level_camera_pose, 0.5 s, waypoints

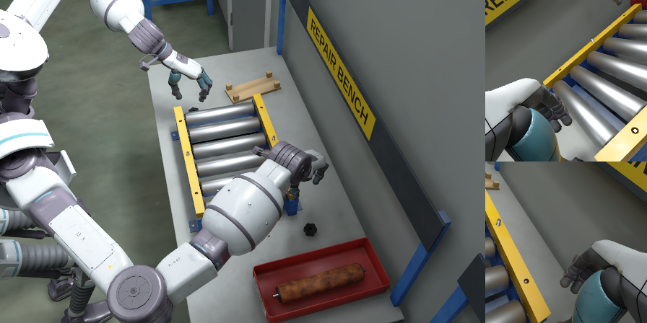R 169 1077 800, 1 100 0, 69 0 72, 56, tips 21 20 153, 34 96 155, 9 96 154. L -182 1091 1193, 0 100 0, -100 0 -1, 56, tips 22 -20 153, 34 -96 154, 9 -96 154. Base. Camera 1224, 0 77 64, 100 1 0
R542769450501600500569500572056t500500500i500500500m500500500 L454773548500600500400500499056t500500500i500500500m500500500 B500500500

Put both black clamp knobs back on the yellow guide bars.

R548783434501600500553500585056 L454785557500600500400500503056
